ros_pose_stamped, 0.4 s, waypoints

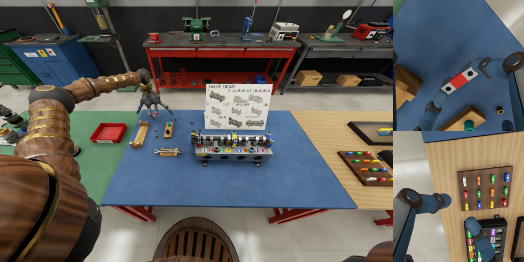R 500 -795 257, 0 0 -100, 74 -67 0, 39, tips 0 -29 179, 145 0 158, 0 29 178, -140 0 163. L 785 445 52, 0 0 -100, 99 12 0, 60, tips 0 41 179, 130 0 170, 0 -39 179, -133 0 167. Base. Head 10 48. Camera 114 13 690, 65 12 -75, 18 -98 0
right_pose: {position: {x: 0.5005, y: -0.7953, z: 0.2572}, orientation: {x: -0.914, y: -0.407, z: 0.000, w: 0.000}}
right_gripper: {position: 0.0390}
right_thumb: {thumb_x: 0.0000, thumb_y: -0.0292, thumb_z: 0.1789}
right_index: {index_x: 0.1453, index_y: 0.0000, index_z: 0.1578}
right_middle: {middle_x: 0.0001, middle_y: 0.0294, middle_z: 0.1784}
right_ring: {ring_x: -0.1399, ring_y: 0.0000, ring_z: 0.1629}
left_pose: {position: {x: 0.7853, y: 0.4447, z: 0.0517}, orientation: {x: -0.662, y: -0.749, z: -0.001, w: 0.001}}
left_gripper: {position: 0.0598}
left_thumb: {thumb_x: 0.0000, thumb_y: 0.0406, thumb_z: 0.1788}
left_index: {index_x: 0.1299, index_y: 0.0000, index_z: 0.1704}
left_middle: {middle_x: -0.0002, middle_y: -0.0388, middle_z: 0.1787}
left_ring: {ring_x: -0.1334, ring_y: -0.0001, ring_z: 0.1670}
base: {forward: 0.0000, left: 0.0000, turn_left: 0.000}
head: {pan: 0.176, tilt: 0.841}

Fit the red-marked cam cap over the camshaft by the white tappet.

right_pose: {position: {x: 0.5002, y: -0.7956, z: 0.2572}, orientation: {x: -0.912, y: -0.410, z: -0.001, w: 0.001}}
right_gripper: {position: 0.0387}
right_thumb: {thumb_x: 0.0000, thumb_y: -0.0291, thumb_z: 0.1789}
right_index: {index_x: 0.1451, index_y: 0.0000, index_z: 0.1580}
right_middle: {middle_x: 0.0001, middle_y: 0.0289, middle_z: 0.1783}
right_ring: {ring_x: -0.1455, ring_y: 0.0000, ring_z: 0.1572}
left_pose: {position: {x: 0.7385, y: 0.3653, z: 0.1017}, orientation: {x: -0.666, y: -0.746, z: 0.000, w: 0.001}}
left_gripper: {position: 0.0455}
left_thumb: {thumb_x: 0.0000, thumb_y: 0.0347, thumb_z: 0.1768}
left_index: {index_x: 0.1291, index_y: 0.0000, index_z: 0.1709}
left_middle: {middle_x: -0.0002, middle_y: -0.0298, middle_z: 0.1757}
left_ring: {ring_x: -0.1205, ring_y: -0.0001, ring_z: 0.1738}
base: {forward: -0.0003, left: 0.0000, turn_left: 0.000}
